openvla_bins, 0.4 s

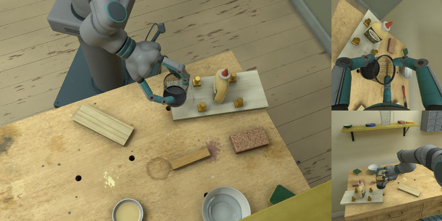R 39 -79 939, 76 47 44, 2 66 -75, 65, tips 0 -48 179, 25 14 173, -42 27 179. Camera 1003, 2 -41 -91

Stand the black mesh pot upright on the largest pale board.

157 112 145 129 122 112 69 128 128 128 128 128 128 128 128 128
